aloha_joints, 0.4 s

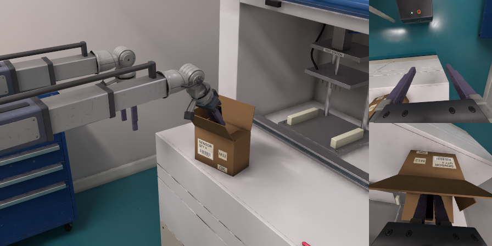R joints -5 146 146 7 -57 -12, 869 -77 162, 54 14 -83, -26 97 0, 15. L joints 0 86 119 0 -90 0, 657 167 122, 0 0 -100, 0 100 0, 80. Torso joints 896. Camera 120 -1094 792, 46 77 -45, 85 -53 -2
[-0.006, 0.086, 0.119, -0.001, -1.570, 0.006, 1.00, -0.085, 0.146, 0.146, 0.116, -0.990, -0.207, 0.18, 0.896]

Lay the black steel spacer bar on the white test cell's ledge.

[-0.006, 0.086, 0.119, -0.001, -1.570, 0.006, 1.00, -0.058, 0.104, 0.103, 0.266, -0.704, -0.343, 0.00, 0.896]
